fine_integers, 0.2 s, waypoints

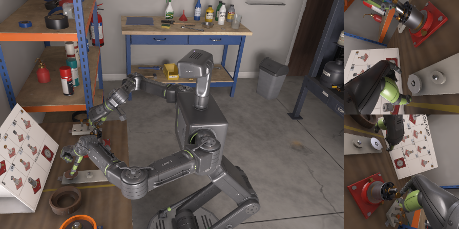R 495 -185 138, 16 -40 -90, 94 34 1, 0, tips 15 38 123, 16 54 124, 6 44 66, -10 41 58, -21 41 53. L 607 28 69, 42 15 -90, -33 94 1, 47, tips 15 -5 124, 15 -89 126, 6 -44 74, -10 -40 66, -21 -39 60. Base. Camera 370 1039 992, -18 -82 -54, -98 17 6
49512,-18512,13819,15870,22443,-3439,0,1494,3799,12297,1648,5427,12405,614,4395,6636,-980,4056,5842,-2146,4060,5328,60671,2808,6855,-4483,26492,1153,4663,1482,-478,12444,1508,-8901,12562,610,-4382,7449,-984,-3998,6623,-2145,-3909,5983,0,0,0

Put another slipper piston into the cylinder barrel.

49529,-18508,13811,15871,22444,-3441,1141,1494,2716,12453,1471,6516,12575,614,4369,7212,-985,4034,6199,-2171,3981,5729,60690,2826,6848,-4485,26491,1160,4690,1479,-525,12442,1512,-8887,12563,611,-4395,7387,-1068,-3998,6580,-2111,-3869,6022,1,1,0
